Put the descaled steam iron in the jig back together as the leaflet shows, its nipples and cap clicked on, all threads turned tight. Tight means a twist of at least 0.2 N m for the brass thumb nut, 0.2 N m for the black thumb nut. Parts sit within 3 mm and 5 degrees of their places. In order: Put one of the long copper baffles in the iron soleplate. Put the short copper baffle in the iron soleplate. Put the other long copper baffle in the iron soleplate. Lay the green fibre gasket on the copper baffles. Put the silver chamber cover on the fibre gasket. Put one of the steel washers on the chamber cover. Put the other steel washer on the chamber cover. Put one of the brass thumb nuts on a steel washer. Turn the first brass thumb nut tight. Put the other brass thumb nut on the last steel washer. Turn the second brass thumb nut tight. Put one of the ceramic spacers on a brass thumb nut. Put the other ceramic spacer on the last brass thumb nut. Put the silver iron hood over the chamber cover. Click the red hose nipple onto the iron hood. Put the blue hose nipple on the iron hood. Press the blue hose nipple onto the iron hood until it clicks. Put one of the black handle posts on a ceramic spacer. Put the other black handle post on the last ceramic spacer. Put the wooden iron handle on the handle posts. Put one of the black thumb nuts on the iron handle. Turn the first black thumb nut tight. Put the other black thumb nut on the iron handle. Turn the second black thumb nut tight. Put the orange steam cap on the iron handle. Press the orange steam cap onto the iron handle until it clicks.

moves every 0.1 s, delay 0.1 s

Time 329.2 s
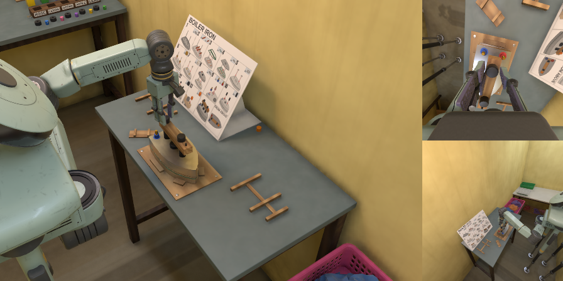C542 R462714518499600500563500578031e380675488

R500500500500442499500e499502500
R500500500500442499500e499502500
R500500500500442500500e500500500
R500500500500441500500e500499500
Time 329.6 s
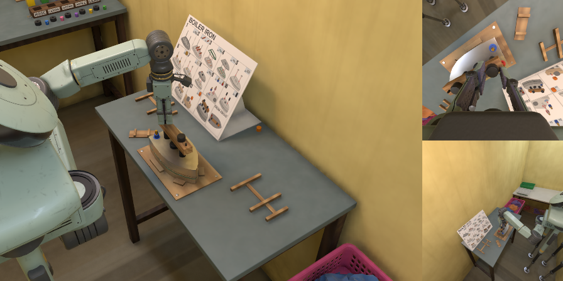C542 R462714518500600500487500599031e380676487

R500500500500442500500e500500500
R499500500500441500500e499503501
R500500500501441500500e500500500
R500500500501440500500e499501500
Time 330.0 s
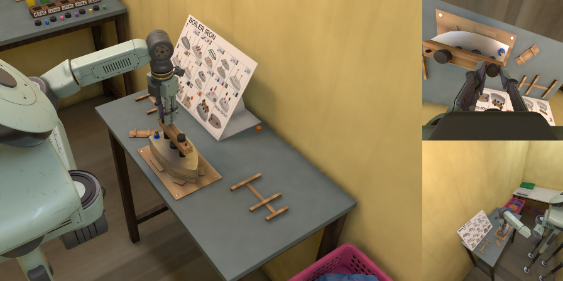C542 R461714518500600500413500549031e380676488

R500500499500441500500e500498499
R500500499500441499500e499501500
R500500500500441499500e499498499
R500500500500442500500e500501500
